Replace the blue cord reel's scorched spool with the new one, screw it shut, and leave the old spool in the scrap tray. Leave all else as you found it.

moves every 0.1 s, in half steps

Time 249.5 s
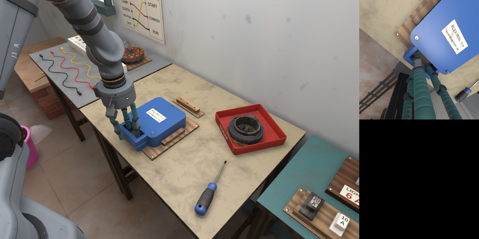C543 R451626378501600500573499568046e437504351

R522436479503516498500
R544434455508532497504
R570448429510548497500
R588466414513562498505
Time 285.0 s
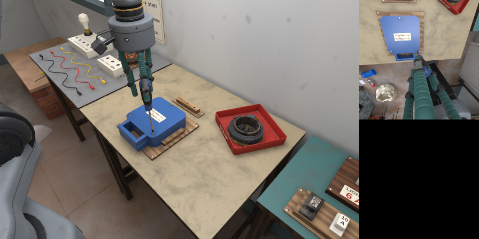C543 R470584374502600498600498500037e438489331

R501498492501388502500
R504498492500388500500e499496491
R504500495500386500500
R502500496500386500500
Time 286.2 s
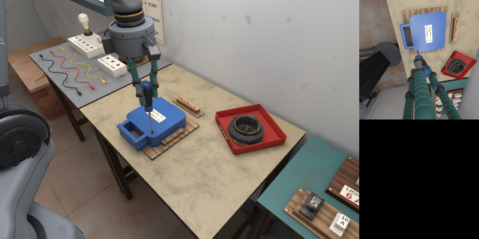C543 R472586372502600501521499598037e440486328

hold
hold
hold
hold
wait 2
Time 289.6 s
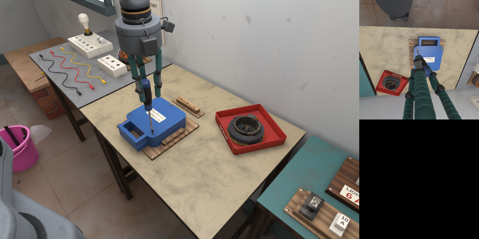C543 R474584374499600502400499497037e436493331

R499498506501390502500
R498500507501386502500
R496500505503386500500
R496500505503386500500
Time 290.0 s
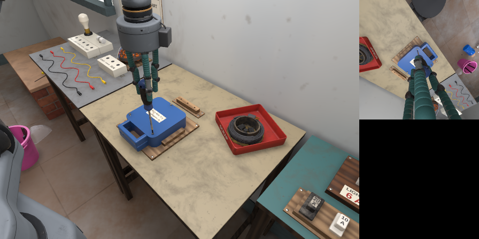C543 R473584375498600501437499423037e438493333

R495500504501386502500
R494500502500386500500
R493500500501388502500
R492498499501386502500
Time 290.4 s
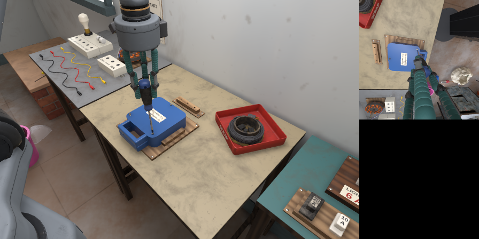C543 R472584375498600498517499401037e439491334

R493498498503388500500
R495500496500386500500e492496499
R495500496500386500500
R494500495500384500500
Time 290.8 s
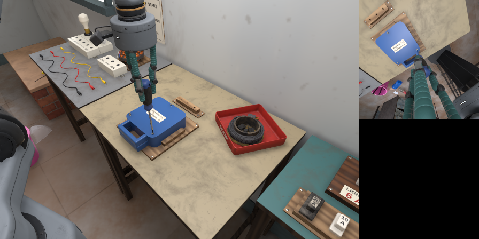C543 R470584375500600498586499448037e438490333

R497500492501386502500
R500500493501386502500
R500500493500386500500
R502500493500386500500
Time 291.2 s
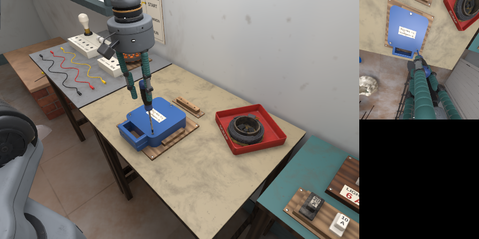C543 R470584373502600498595498531037e438488331

R502500493500388500500
R505500494501386502500
R506498495501386502500e504496492
R505500496500394500500e504498492
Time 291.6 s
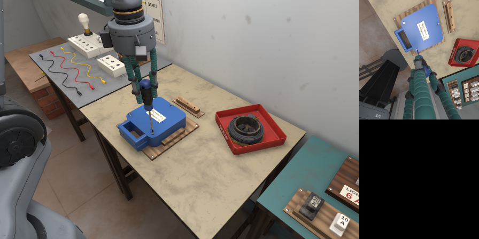C543 R471584372502600501539499592037e439486328

R502504499500434500500
R502506499500476500500
R500508500
R500508500
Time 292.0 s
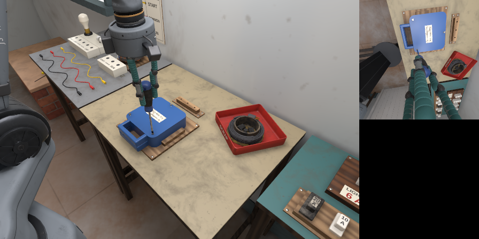C543 R472586372502600501521499598037e440486328

hold
R500504500
hold
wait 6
R497504502500544500500
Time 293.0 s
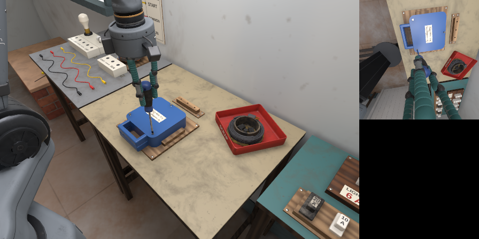C543 R472586372502600501521498598037e440486328

R495506504499590498500
R494506505499608498500
R496506505500606500500
R499506506500608500500
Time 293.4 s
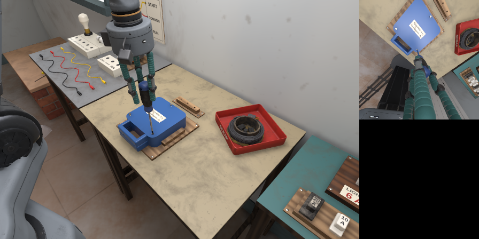C543 R470586373503600499580498561037e439487330

R500506507500608500500
R500506507500608500500
R500506507500608500500
R502506506500608500500
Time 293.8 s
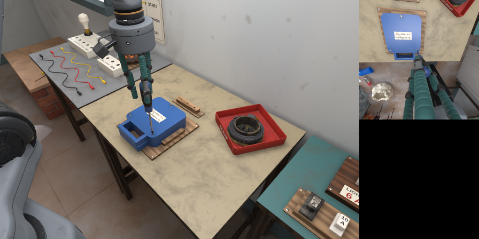C543 R470586374501600497599499485037e439489332

R504506505500608500500
R504506505500608500500
R505506506499608498500e496514508
R505506504499608498500
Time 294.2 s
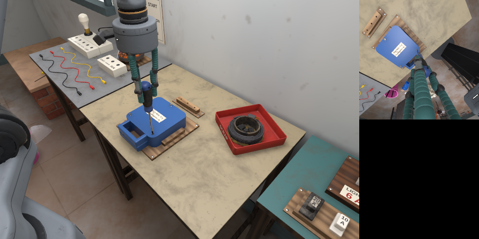C543 R471586375498600497559499419037e439491334

R507506502499608498500
R507506500500608500500
R507506500500608500500
R506506498499608498500
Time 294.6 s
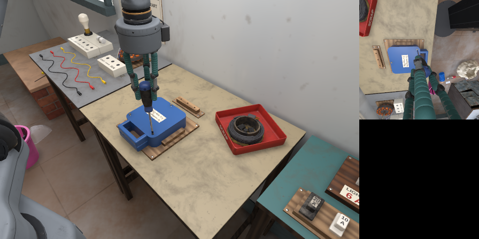C543 R472586375497600499483499402037e439493334

R504506499499606498500
R505506496499610498500
R505506496500608500500
R504506495500608500500
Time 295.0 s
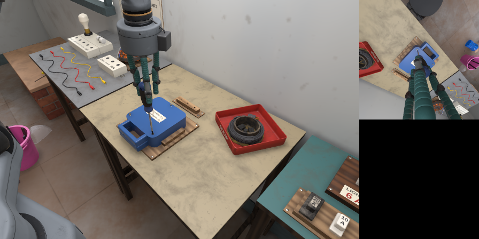C543 R473586374498600502417499444037e438493333

R502506496497606500500
R502506496497608500500
R499506496500600500500
R500498497500556500500
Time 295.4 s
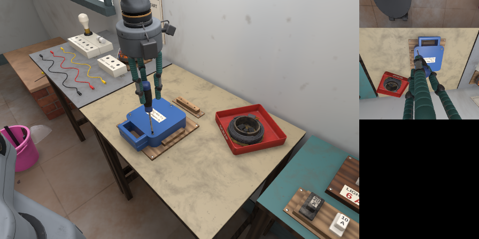C543 R474586373499600503402499518037e437493331

R500490503500502500500
R501490504500448500500
R501494504500406500500e505502506
R499498506501388502500
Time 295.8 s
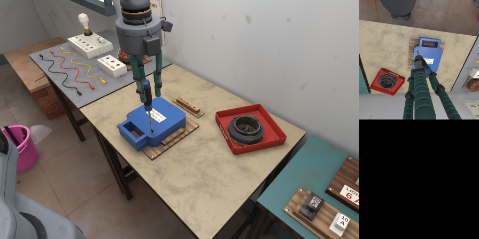C543 R474584374499600502401499486037e437493332

R498500507501388502500
R496500505502388499500
R496500505502384499500
R494498502501386502500
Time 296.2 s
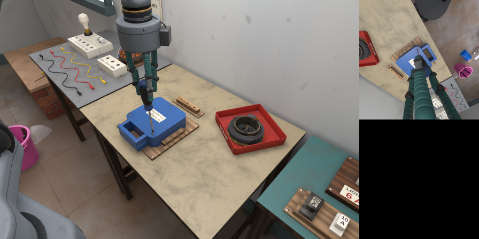C543 R473584375498600500445499416037e438492333

R494500502501386502500
R494500502501384502500
R493500500501386502500
R493500498500386500500
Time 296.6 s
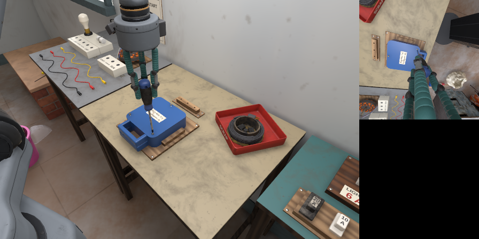C543 R472584376498600498527499404037e439491334

R494500495500386500500
R494500495501386502500e494496495
R496500495501386502500
R497500492500386500500
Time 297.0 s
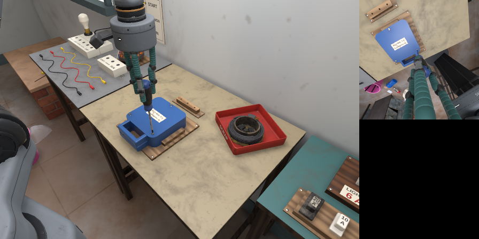C543 R470585374500600498591499458037e438490333

R500498493500388500500
R500498493501386502500
R502500493501386502500
R502500493500386500500
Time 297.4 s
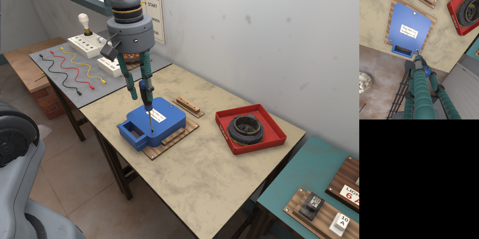C543 R470584373502600499591498541037e438487330

R504500495500386500500
R505500496500386500500
R505500496501394502500e507496492
R505504496501434502500
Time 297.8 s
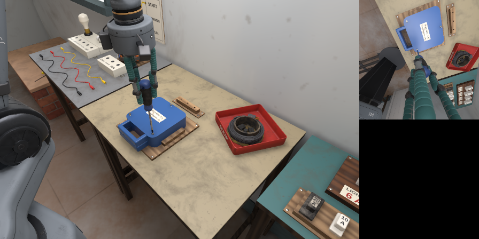C543 R471585372502600501531499595037e440486328

R502506499500476500500
R498508501
R498508501
hold
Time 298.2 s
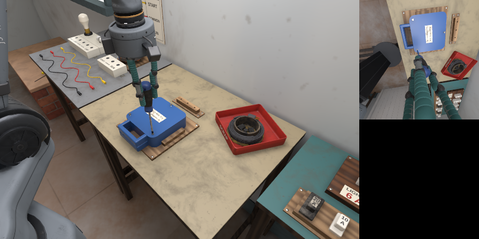C543 R471586372502600501520499598037e440486328

hold
hold
hold
hold
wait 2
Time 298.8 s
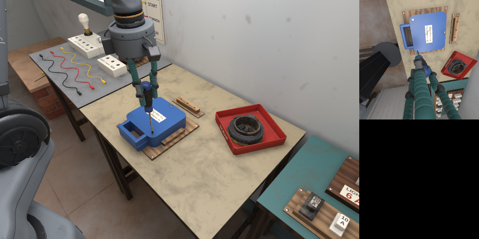C543 R472586372502600501520499598037e440486328

R498504501500530500500
R497506502500558500500
R497506502500570500500
R497506502500570500500
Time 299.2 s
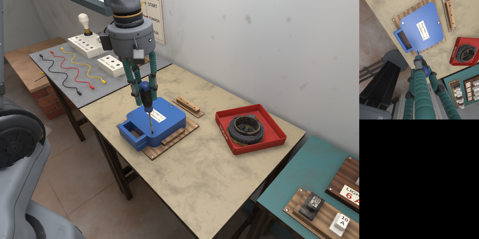C543 R471586372503600500557498582037e439487329

R498506504500570500500
R498506504500570500500
R498506504500570500500
R501506504500570500500
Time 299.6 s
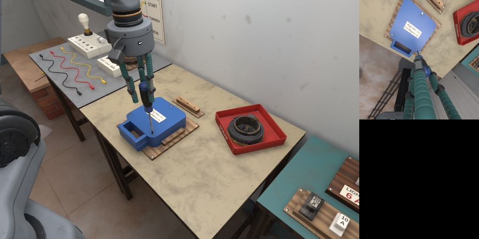C543 R470586373502600499590498544037e439488330

R501506504500570500500
R501506504500572500500
R501506504500570500500
R501506504500570500500
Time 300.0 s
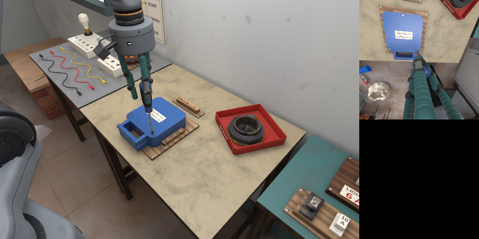C543 R470586374501600498600499493037e439489332

R501506504500570500500
R501506504500570500500
R504506505500570500500
R504506505500570500500
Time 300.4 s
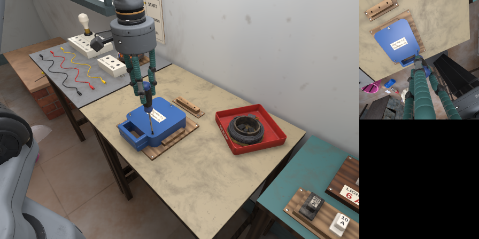C543 R470586375500600497584499445037e439490333

R504506505500572500500e496512505
R504506502500570500500
R504506502500570500500
R504506502500570500500
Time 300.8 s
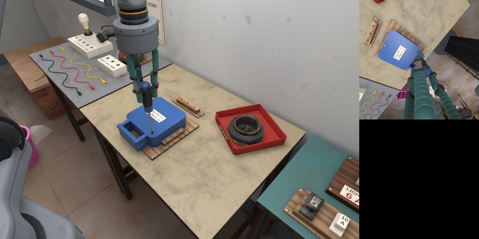C543 R471586375498600498546499411037e439492334

R504506502500572500500
R504506502499570498500
R503506500499570498500
R504506499500566500500
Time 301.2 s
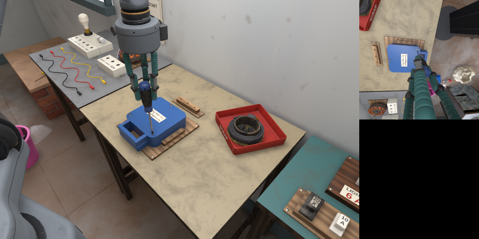C543 R472586375498600499497499400037e439492334

R504506499500544500500
R498500501500480500500
hold
hold
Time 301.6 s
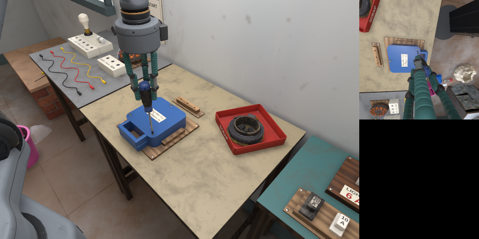C543 R472586376498600498500498400037e439492334

hold
hold
R500500500500500500500
R500500500500504500500
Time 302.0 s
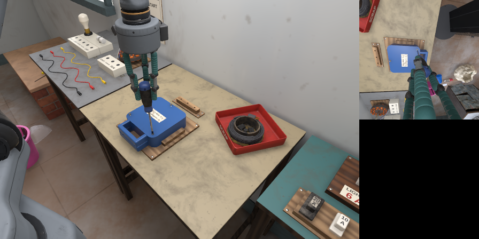C543 R472586376498600499500499400037e439492334

R502504499500522500500
R504506499500542500500
R504506499500554500500
R504506499498552501500
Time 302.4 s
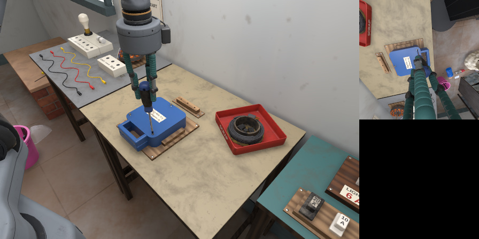C543 R473586375497600500470499405037e439492334

R503506500500534500500
R502506499500514500500
hold
hold
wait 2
